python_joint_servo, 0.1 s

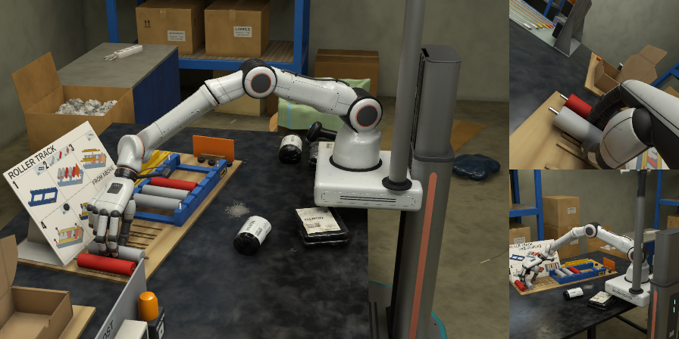R joints -22 63 60 50 55 -115, 722 455 49, 4 24 -97, 17 96 24, 33, tips 21 41 176, 33 95 178, 8 95 177, -14 57 87, -30 57 78. Torso joints 521. Base. Camera 150 1877 977, 12 -90 -42, -99 -13 0
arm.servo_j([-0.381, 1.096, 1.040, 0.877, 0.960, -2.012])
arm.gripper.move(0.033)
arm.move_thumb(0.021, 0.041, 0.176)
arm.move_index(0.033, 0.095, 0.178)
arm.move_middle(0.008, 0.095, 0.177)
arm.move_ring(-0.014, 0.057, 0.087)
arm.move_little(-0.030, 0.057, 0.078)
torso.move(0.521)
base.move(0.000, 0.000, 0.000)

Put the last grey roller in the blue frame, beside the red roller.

arm.servo_j([-0.374, 1.032, 1.075, 0.847, 0.982, -1.989])
arm.gripper.move(0.018)
arm.move_thumb(0.023, 0.064, 0.169)
arm.move_index(0.032, 0.084, 0.175)
arm.move_middle(0.008, 0.085, 0.174)
arm.move_ring(-0.014, 0.058, 0.083)
arm.move_little(-0.030, 0.058, 0.075)
